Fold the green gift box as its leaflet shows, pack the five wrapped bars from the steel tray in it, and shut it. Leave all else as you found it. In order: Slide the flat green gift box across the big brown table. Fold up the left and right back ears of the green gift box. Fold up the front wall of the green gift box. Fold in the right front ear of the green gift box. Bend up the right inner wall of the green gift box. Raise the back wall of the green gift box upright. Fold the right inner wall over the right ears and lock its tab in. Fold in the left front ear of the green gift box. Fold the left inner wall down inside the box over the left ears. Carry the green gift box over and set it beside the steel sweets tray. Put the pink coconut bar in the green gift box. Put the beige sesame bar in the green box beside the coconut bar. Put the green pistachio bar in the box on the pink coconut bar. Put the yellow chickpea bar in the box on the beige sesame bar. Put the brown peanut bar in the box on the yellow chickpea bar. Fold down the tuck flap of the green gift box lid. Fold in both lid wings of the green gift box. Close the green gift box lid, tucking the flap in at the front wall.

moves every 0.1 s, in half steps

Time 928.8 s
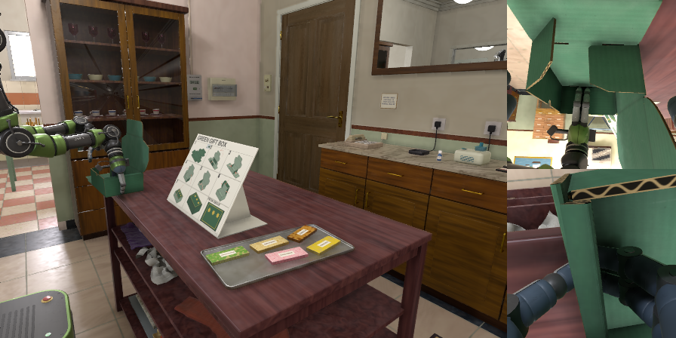C513 R359599574500599511441492580003t500487643i512507643m488508644e298538512 L312577644545566440582496557122t500570646i512431647m488432649e229539592

L481470462560546502500t500490500i500511500
L480466459564552503500t500490499i500511500m500509499
L478466459564554503500t500489500i500512500m500511500
L481468460564554501500t500490500i500511500m500512500
L478470459563556499500t500489500i500511500m500512500
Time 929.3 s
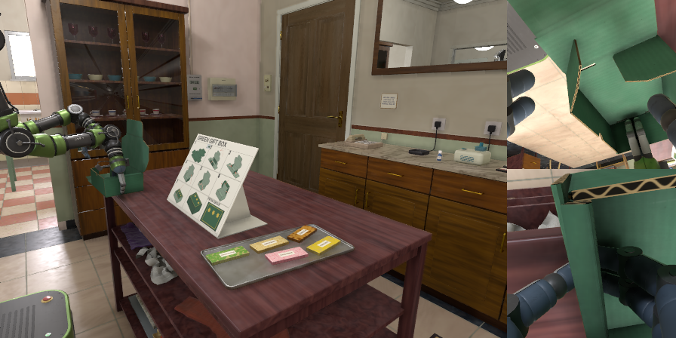C513 R359599574500599511441492580003t500487643i512507643m488508644e298538512 L307570635524591468597479512086t500552646i512450647m488449647e224539586

L480470459562556497500t500489500i500512500m500512500
L482470458562558497500t500489500i500512500m500512500
L484474459559558496500t500489500i500512500m500512500
L491478460559558496500t500488500i500512500m500512500
Ri500484492m500488496 L498482461557560495500t500488500i500512500m500512500
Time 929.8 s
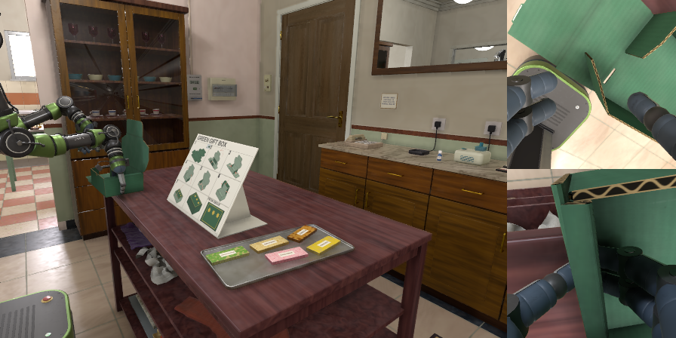C513 R359599574500599511441491580003t500488643i512507643m488508644e298538512 L304565628520598503590482461051t500535646i512467647m488466647e215538579

L510488463556560493500t500488500i500512500m500512500
L517492464556562493500t500487500i500512500m500512500
L524498465555562491500i500508500
L531500467555564491500t500495498i500504499m500504499
L534504468552564490500t500496500i500503500m500503500
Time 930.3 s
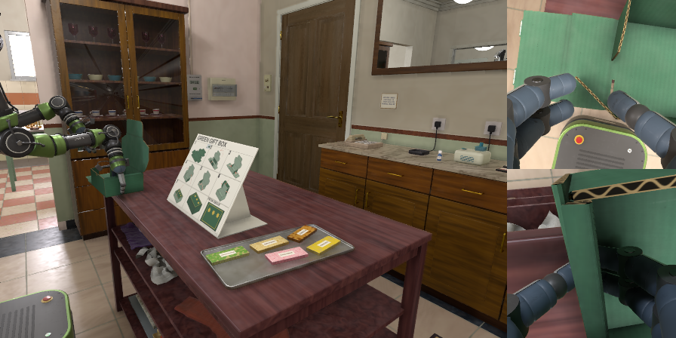C513 R359599574500599511441491580004t500488643i512508643m488509645e298538512 L309564621534589531562504421024t500521645i512480646m488479646e207536578

L537504469552564490500t500496499i500503499m500503499
L537504471552566488500t500491497i500507498m500507498
L537504471550566489500t500499500i500501500m500501500
L537504471550568489500t500496498i500504499m500503499
L537506471550568489500t500503502i500499501m500500501
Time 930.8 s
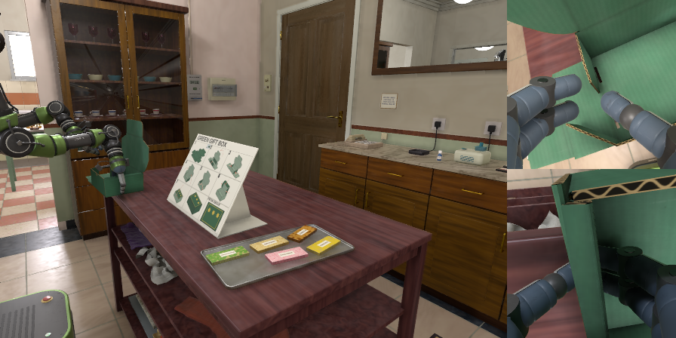C513 R359599574500599511441491580004t500488643i512508643m488509645e298538512 L317564616556573539524531408015t500516644i512484646m488483646e202536580

L538506472547570488500t500498500i500502500m500502500
L538504472547570488500t500494498i500505499m500505499
L539504474545570489500t500499500i500501500m500500501
Ri500483491 L539504474545570489500t500503501i500498501
L540504476543572488500t500505502m500497501
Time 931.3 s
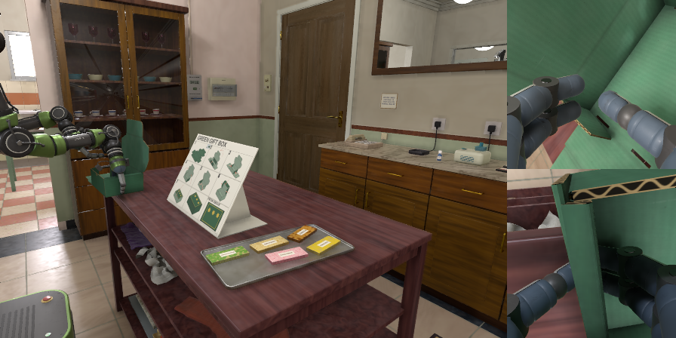C513 R359599574500599511441491580003t500488643i512508643m488509645e298538512 L326565610579555526483561423011t500514644i512486646m488485646e204536582

L541504478543572488500
L541504480541574489500
L541506480541574489500
L544504481539574490500
L545504483538574488500
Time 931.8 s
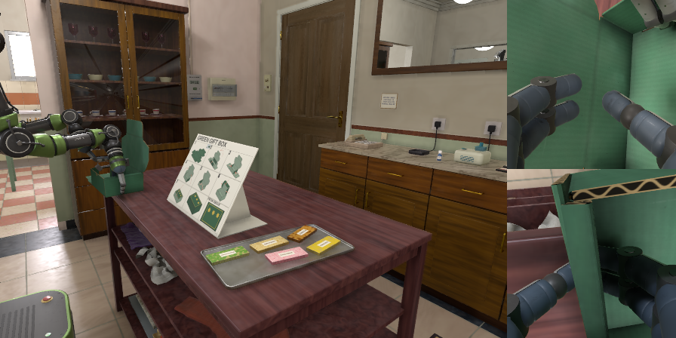C513 R359599574500599511441491580003t500488643i512508643m488509645e298538512 L336567604590544491456583467016t500517645i512484647m488483646e213538584

L545504483536576489500
L543504483535572489500
L530502489525550493500
L515500494514526496500
hold
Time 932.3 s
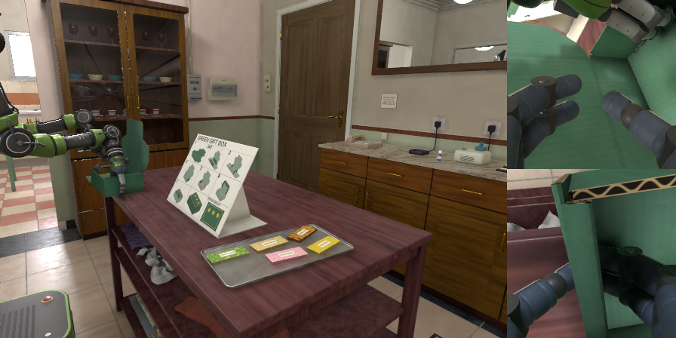C513 R359599574500599511441491580003t500488643i512508643m488509645e298538512 L343567602583543465455589501016t500517645i512484647m488483646e225540589

hold
hold
hold
L517500493512526497500
L533502486522550495500
L548504479527562493500
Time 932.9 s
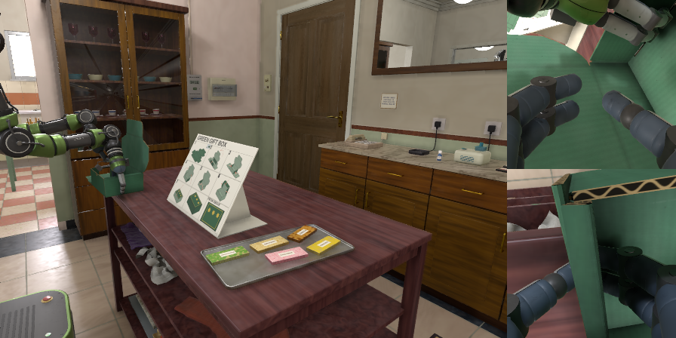C513 R358599574500599511441491580004t500488643i512508643m488508645e298538512 L345567600579543457457590512016t500517645i512484647m488483646e229540590

L552508475524556494500
L556508467515536495500
L555508461
L555510456
L553510457
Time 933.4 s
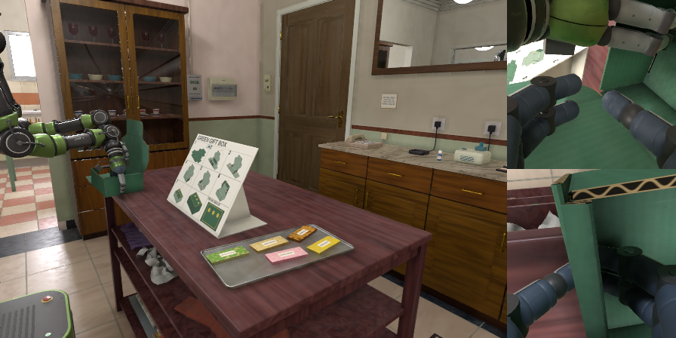C513 R359599574500599511441491580003t500488643i512508643m488509645e298538512 L357570593568547443466589531016t500517645i512484647m488483646e243538594

L553512457
L554512459
L554512459
L550510461
L534506472
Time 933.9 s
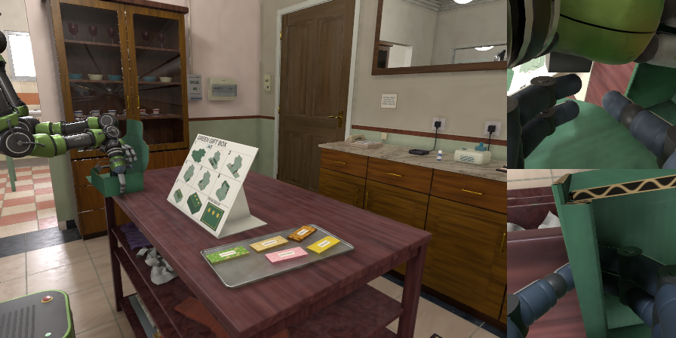C513 R359599574500599511441491580003t500488643i512508643m488509645e298538512 L368572585568546443466589531016t500517645i512484647m488483646e252536594

L515502485
hold
L499498498
hold
hold
Rt500515493i500486492m500493498 L497510499t500496500i500505500m500505500
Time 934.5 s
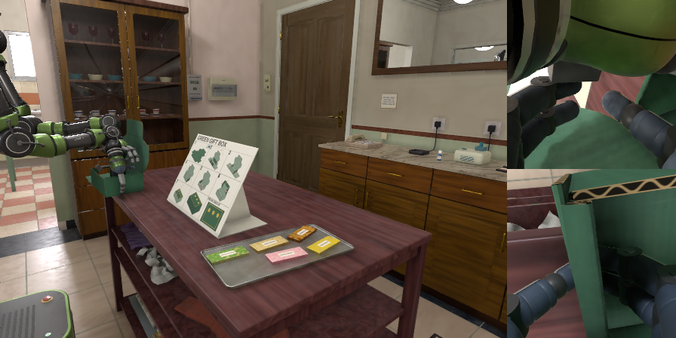C513 R359599574500599511441491580003t500488643i512508643m488509645e298538512 L371573582568546443466589531016t500517645i512484647m488483646e254536594

Rt500510497i500490495m500497500 L497518499
Rt500507498i500492496m500499501 L497526499t500496500i500505500
Rt500505499i500494498m500500501 L500528500t500496500i500505500m500505500
Rt500504499i500496499 L500528500t500496500i500505500m500505500
Rt500503499i500497499 L500528500t500496500i500505500m500505500
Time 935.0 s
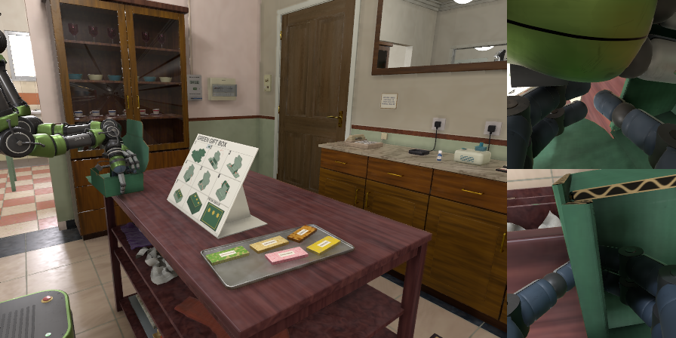C513 R359599574500599511441492580006t500487644i512509644m488510646e298538512 L371578582568546443466589531003t500510645i512491647m488490647e254536594

Rt500502499i500498499m500500499 L498528501t500496501i500505500m500505500
R500502500t500501500i500499500 L499530498t500498502i500504500m500504500
Rt500503500i500498500m500499500 L499524498t500503502i500503499m500502499
Lt500502501i500507497m500506497
L500514500i500507497m500507497
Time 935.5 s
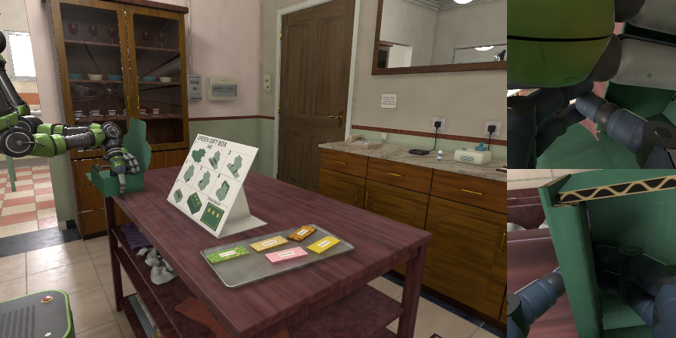C513 R359599574500599510441492580006t500486645i512509644m488510646e298538512 L371581582568546443466589531000t500497641i512493648m488492647e254535594

Li500508497m500508497
Lt500505503m500507498
Lm500507498
L499514498
L499520498
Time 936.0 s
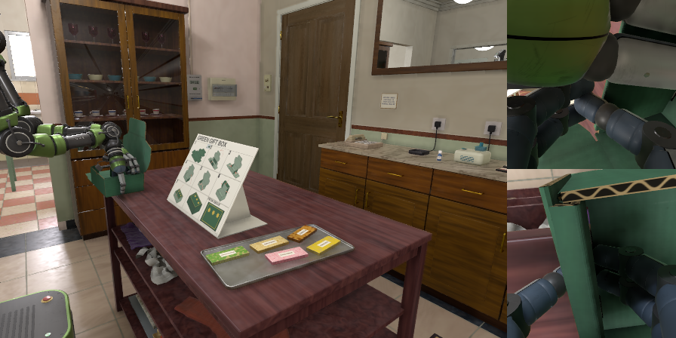C513 R359599574500599510441492580006t500486645i512509644m488510646e298538512 L371582583568546443466589531000t500496640i512493647m488493647e254535594

Ri500498500 L499522498
L500522500t500507503i500507498
Li500506498m500506498
hold
hold
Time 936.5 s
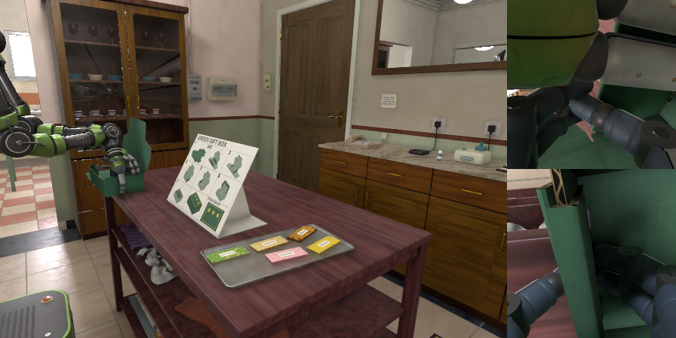C513 R359599574500599510441492580006t500486645i512509645m488510646e298538512 L371583583568546443466589531000t500493638i512493648m488493647e255535594

L500522500
L500528500
L500528500
Lt500511506
hold
Lt500512507i500508497
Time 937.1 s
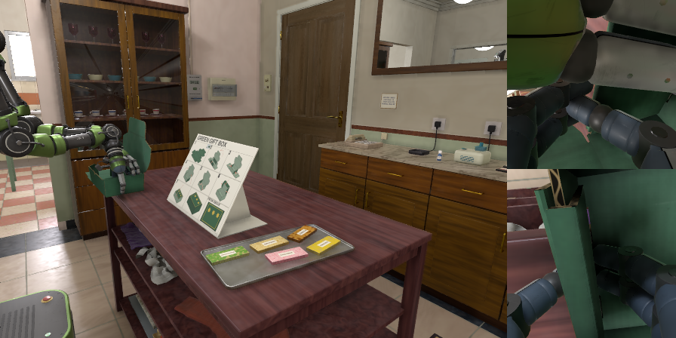C513 R359599574500599510441492580007t500486645i512509645m488510646e298538512 L371583583568546443467589531000t500490636i512493648m488492648e255535594

hold
Lt500511507m500508497
L499524498
L499530498
L500532500
Lm500508497
L498528501
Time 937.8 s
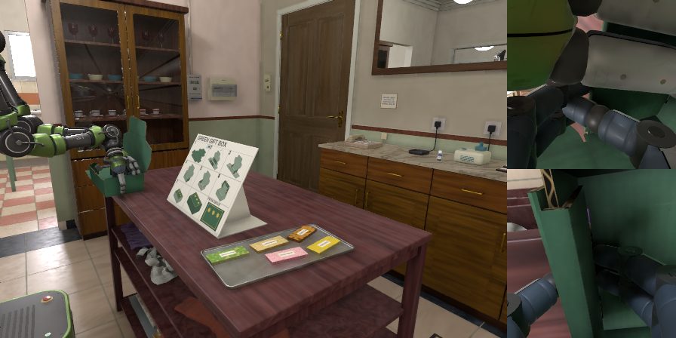C513 R359599574500599511441492580007t500486645i512509645m488510646e298538512 L371584582568545443467589531000t500488635i512492648m488491648e255535594

Rt500503499 Lt500514509
hold
hold
R503502501
hold
hold
Ri500497499m500498500
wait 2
Rt500504499m500498499
hold
Rt500503499i500498499 L497522499t500513508i500510496m500511496
Rt500501500i500499500m500499500 L496510500t500510507i500513495m500513495
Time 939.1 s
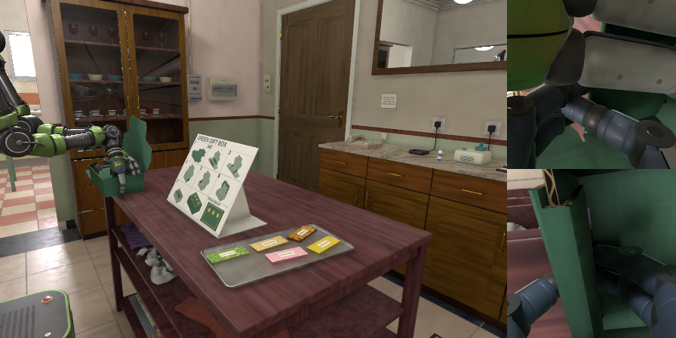C513 R359599574500599511441492580006t500486645i512509645m488510647e298538512 L371584582569545443467589531000t500487635i512492648m488490648e255535594

Rt500499500i500501500m500501500 L496494500m500514495
Rt500498500i500502500m500502500 L496480500t500509506
Rt500498500m500502500 L497468499i500512495
L497458497t500505504i500511495m500511495
L497456497t500509506i500504498m500505498
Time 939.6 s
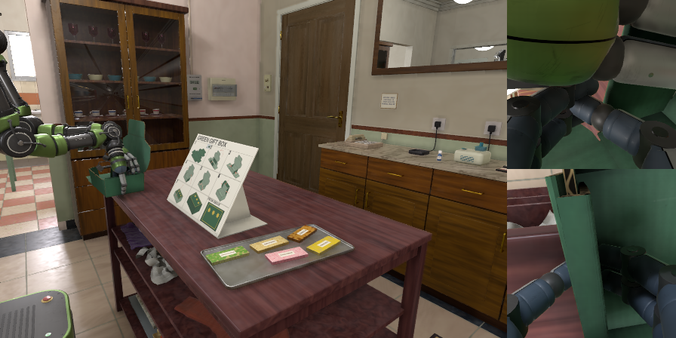C513 R359599574500599510441491580010t500484645i512511645m488512647e298538512 L371581583568547443465588531000t500493638i512497647m488496647e254536594

L495468498i500503498m500504498
Rt500501500i500501500m500503500
Ri500502501 Lt500509506i500502498m500503498
Li500503498m500504498
Ri500502501
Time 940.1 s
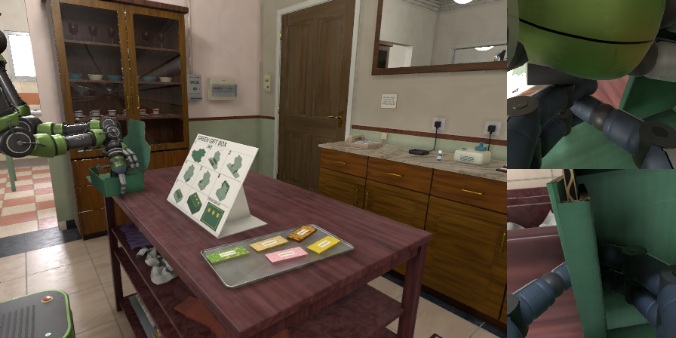C513 R359599574500599510441492580012t500485645i512512646m488515647e298538512 L371576583568547443466588531000t500493639i512496647m488495647e254536594

Lt500511506i500502499m500502499
Li500501499
Lt500512506m500501499
R498500496 Lt500512506i500500499
L498500501
Lt500512505
Lt500511505
Rt500499500i500501500 Li500501500m500502499
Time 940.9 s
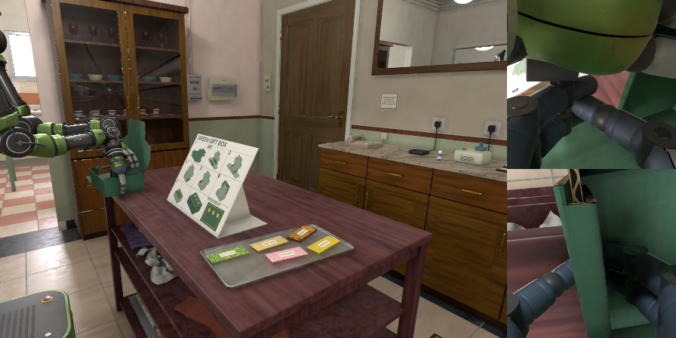C513 R359599574500599511441491580013t500485645i512514646m488515647e298538512 L371576583568547443466589531000t500495638i512496647m488496647e254536594

Lt500510505
hold
L497504499t500510505
L496510500i500499500
L496516502t500510505m500499500
L496520502
L496516502
